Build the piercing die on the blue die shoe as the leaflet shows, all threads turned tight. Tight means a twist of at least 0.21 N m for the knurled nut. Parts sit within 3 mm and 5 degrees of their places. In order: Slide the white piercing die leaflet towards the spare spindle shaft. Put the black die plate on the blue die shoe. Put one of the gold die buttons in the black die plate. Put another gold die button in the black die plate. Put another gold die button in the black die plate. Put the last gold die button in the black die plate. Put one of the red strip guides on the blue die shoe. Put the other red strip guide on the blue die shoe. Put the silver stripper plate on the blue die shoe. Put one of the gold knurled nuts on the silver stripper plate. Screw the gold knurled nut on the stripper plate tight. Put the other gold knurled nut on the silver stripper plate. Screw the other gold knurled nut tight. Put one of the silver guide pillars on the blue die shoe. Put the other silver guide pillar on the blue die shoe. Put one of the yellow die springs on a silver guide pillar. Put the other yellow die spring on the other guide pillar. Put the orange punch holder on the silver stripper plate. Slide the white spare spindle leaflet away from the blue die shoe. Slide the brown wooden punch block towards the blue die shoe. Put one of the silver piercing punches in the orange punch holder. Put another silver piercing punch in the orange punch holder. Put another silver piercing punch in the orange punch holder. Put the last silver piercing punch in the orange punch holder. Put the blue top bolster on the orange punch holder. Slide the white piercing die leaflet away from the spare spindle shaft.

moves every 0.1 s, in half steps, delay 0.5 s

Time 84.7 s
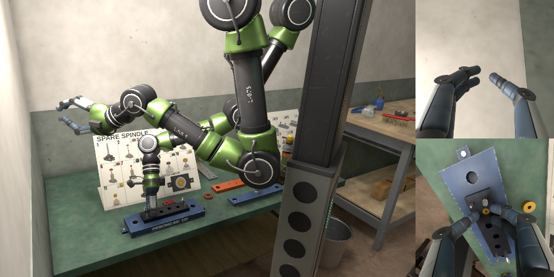C521 R456662477499600501475499597019t500481645i512518646m488518646e532575509 L403564448403495524496600502015t500516645i512485646m488484646e536581415

R558432524501484504500i500503500
R587450545501474506500
R604472566504468509500
R604488586507462515500
R597494600510458520500
R585494611513454524500
R574490619516452525500
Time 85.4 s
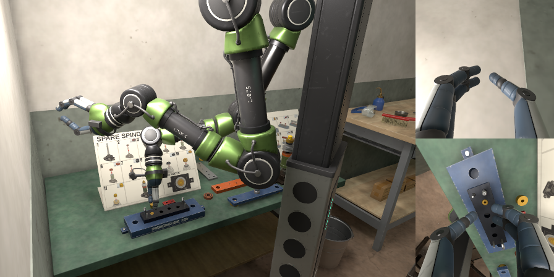C521 R459653478498600501472499596025t500478645i512520646m488520646e539578510 L403564447403495524496600502015t500516645i512485646m488484646e537581415

R561486626520452526500
R552482628522452526500
R546478629525452523500
R542476630527452519500
R544476632530454514500
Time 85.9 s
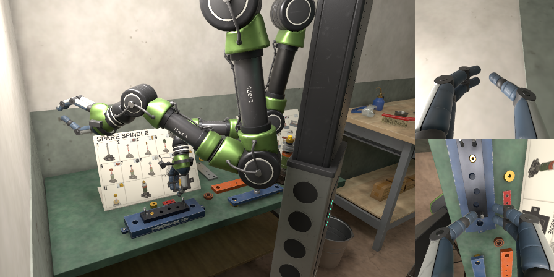C521 R479649495485599503448490585025t500478645i512521647m488521646e563583515 L404564448403495524496600502015t500516645i512485646m488484646e536581415

R546478631530454508500
R554478628529456502500
R561480624528458496500
R568482618525460491500
R577484614524462487500
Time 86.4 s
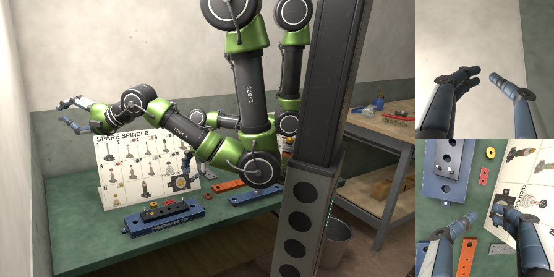C521 R489645522466594509427468560025t500478645i512521647m488521646e581583514 L404564448403495524496600502015t500516645i512485646m488484646e536581415

R586486608521466481500
R595488602518470478500
R600488595513472473500
R607490590508476470500
R612492583506478468500
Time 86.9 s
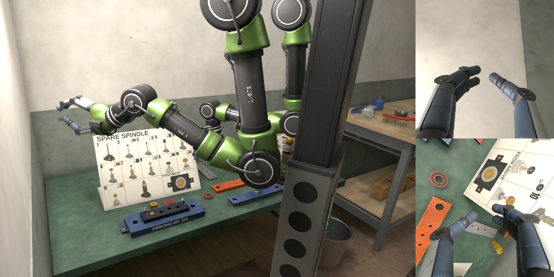C521 R500641548460591514414458527025t500478645i512521647m488521646e585582508 L404564448403495524496600502015t500516645i512485646m488484646e536581415

R617492577501482467500
R621494568499484467500
R624494564495488468500
R627496557491492469500
R630496552489494470500
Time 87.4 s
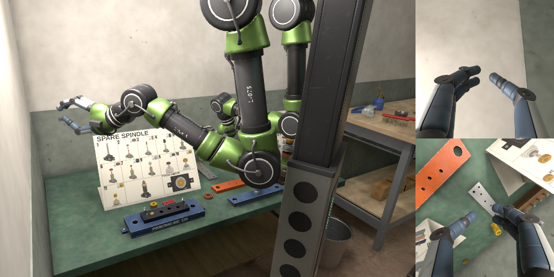C521 R520638569471594515405470503025t500478645i512521647m488521646e584582503 L404564448403495524496600502015t500516645i512485646m488484646e536581415

R631498548487498470500
R632500546486500472500
R634504543485504477500
R636508543484506481500
R635514541485508485500
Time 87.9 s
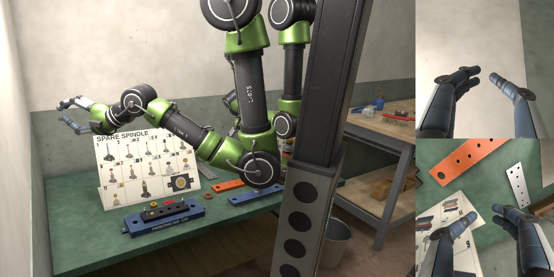C521 R545637582490599510401490493026t500478645i512521647m488521646e578582502 L404564448403495524496600502015t500516645i512485646m488484646e536581415

R635518539487510486500
R635524537490514492500
R635528537493516495500
R635534537498520498500
R634538535500520502500
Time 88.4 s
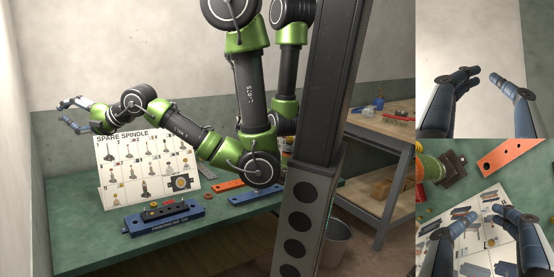C521 R572638591506600499400506493026t500478645i512521647m488521646e572583507 L404564448403495524496600502015t500516645i512485646m488484646e536581415

R632544533505522505500
R629550532509524506500
R623560531514526509500
R614566527516528509500
R584568519514522507500
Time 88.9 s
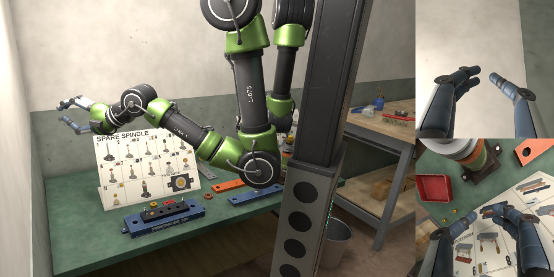C521 R600643599510599490401510503026t500478645i512521647m488521646e570584519 L404564448403495524496600502015t500516645i512485646m488484646e536581415

R552564512511514504500
R524544505
hold
R504506499502502500500
hold
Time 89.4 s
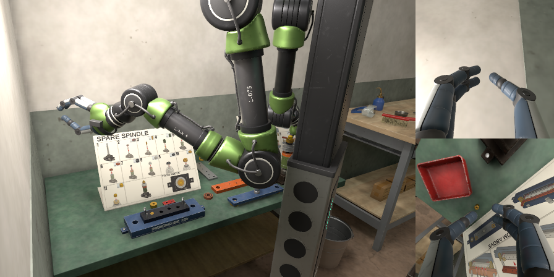C521 R625654605502600495402503520025t500478645i512521647m488521646e576582532 L404563448403495524496600501015t500516645i512485646m488484646e536581415

hold
hold
hold
hold
R499498496
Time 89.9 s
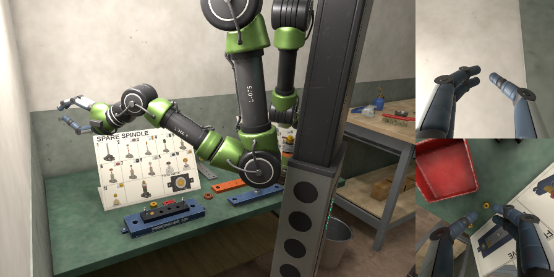C521 R632662607500600500404501527025t500478645i512521647m488521646e580581537 L404563448403495524496600501015t500516645i512485646m488484646e536581415

hold
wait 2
R498516498
R498534500
R498546500
R500544500
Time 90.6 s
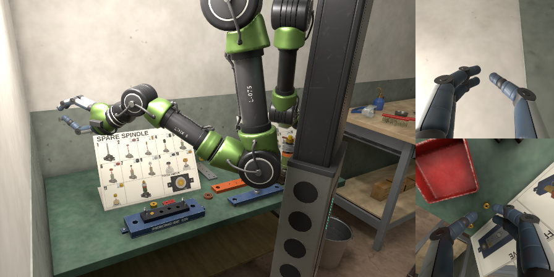C521 R632662607500600500404500527025t500478645i512521647m488521646e580581537 L404563448403495524496600501015t500516645i512485646m488484646e536581415

R500536498
R500528498
hold
hold
hold
hold
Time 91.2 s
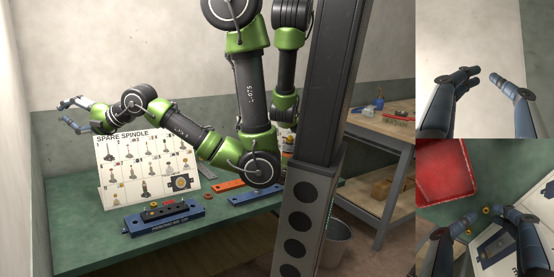C521 R632669607500600500404500527025t500478645i512521647m488521646e581580540 L404563448403495524496600501015t500516645i512485646m488484646e536581415

Rt500508500i500492500m500492500
R500500498500500502500t500502500i500499500m500499500
Rt500502500i500498500m500499500
Rt500505500i500495500m500495500
R502498498t500505500i500495500m500495500
Rt500505500i500495500m500495500
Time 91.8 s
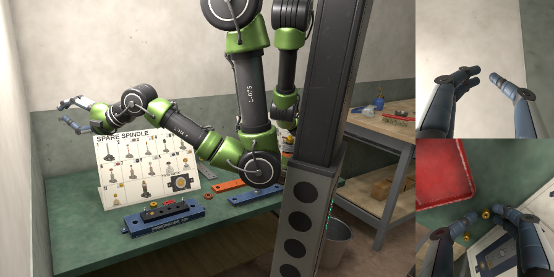C521 R632673607500600500404500527025t500478645i512521647m488520646e582579541 L404563448403495524496600501015t500516645i512485646m488484646e536581415

Rt500501500i500499500m500499500
Rt500502499i500498499m500499499
Ri500499500m500499500
Rt500502500i500498500
Rm500499500
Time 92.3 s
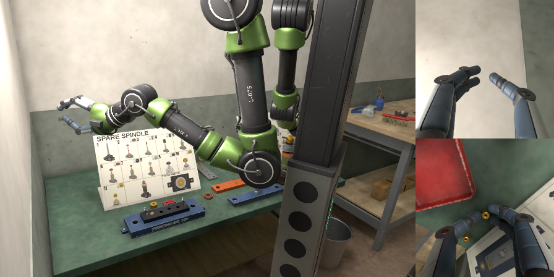C521 R632673607500600500404500527011t500486646i512514647m488514646e582579541 L404563448403495524496600501015t500516645i512485646m488484646e536581415

Rt500501500
Rt500502499m500498499
hold
hold
R500482498i500498499m500499500
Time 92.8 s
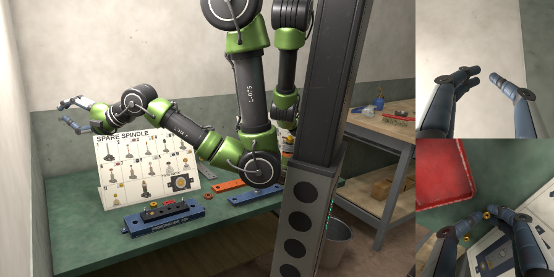C521 R632673607500600500404500527007t500488645i512512647m488512646e582579541 L404563448403495524496600501015t500516645i512485646m488484646e536581415

R498462498
R482432494497496503500
R460412486491492506500
R430408478486486509500
R406416473483482514500
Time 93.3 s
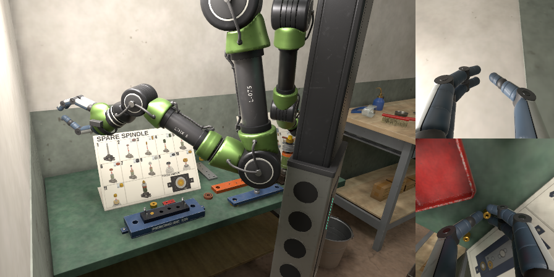C521 R632673607500600500404500527005t500489645i512512647m488512646e582579541 L404563448403495524496600501015t500516645i512485646m488484646e536581415

R389428470483480516500
R379436470485480517500
R373444470490480519500
R371450470494482518500
R371454470495484517500
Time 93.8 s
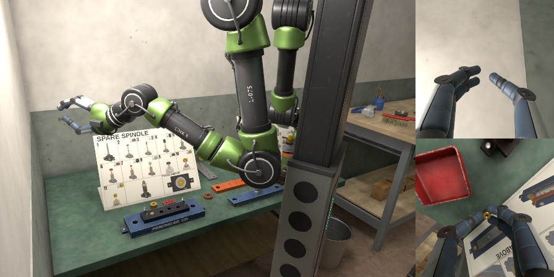C521 R624658605497600495403498522005t500489645i512511646m488512646e578581535 L404563448403495524496600501015t500516645i512485646m488484646e536581415

R371458470499484516500
R369460469502486518500
R368464465506488517500
R368464465508490517500
R367466463510492516500
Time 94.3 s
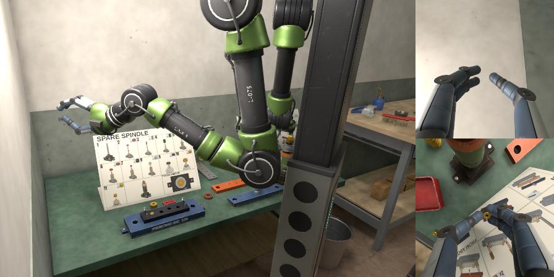C521 R599646599487598486401488509005t500489645i512511646m488512646e572583525 L404563448403495524496600501015t500516645i512485646m488484646e536581415

R369468458512494516500
R370470456512496518500
R371470452512498518500
R373472449512502520500
R374472445512504520500
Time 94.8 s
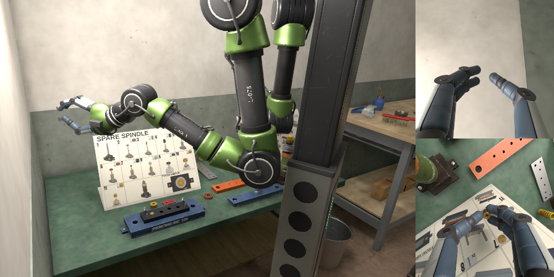C521 R571638593478597488402478499005t500489645i512511646m488512646e570584515 L404564448403495524496600501015t500516645i512485646m488484646e536581415

R375474441511506522500
R378476434509508523500
R381478429507510523500
R384482424503512524500
R385486420501514522500
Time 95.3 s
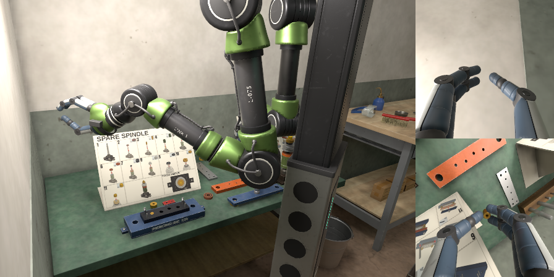C521 R544631585468595496405468495005t500489645i512511646m488512646e573583506 L404564448403495524496600502015t500516645i512485646m488484646e536581415

R388492415496518521500
R391498411492520520500
R395506408489522517500
R398514405486522513500
R403522400481524508500
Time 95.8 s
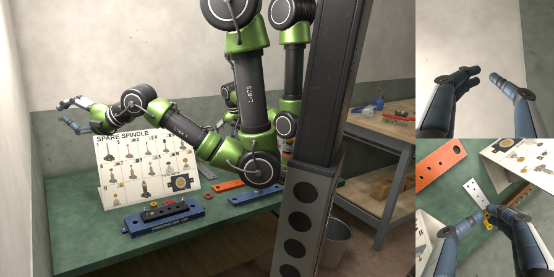C521 R518627572455589505411455499005t500489645i512511646m488512646e580582502 L404564448403495524496600502015t500516645i512485646m488484646e536581415

R407530397478526505500
R412536394477526499500
R418542393478526494500
R423546389477526488500
R429550386478526484500
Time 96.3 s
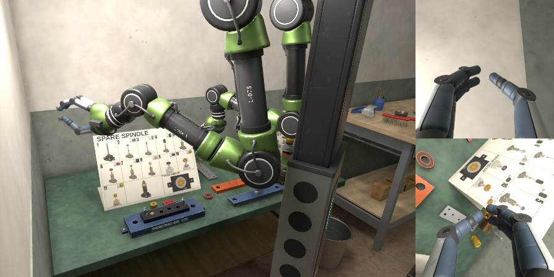C521 R495627554446584508417446514005t500489645i512511646m488512646e584582506 L404564448403495524496600502015t500516645i512485646m488484646e536581415

R436552383479526478500
R444552379480526474500
R451550375481526469500
R459548372485528466500
R468544370486528464500
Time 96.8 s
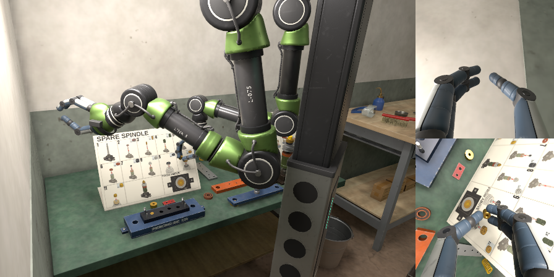C521 R478635532450586506421452537005t500489645i512511646m488512646e576583514 L404564448403496524496600502015t500516645i512485646m488484646e536581415

R476544366490526461500
R486544366491526459500
R493544373495524458500
R502548402497520466500
R505550436499512476500
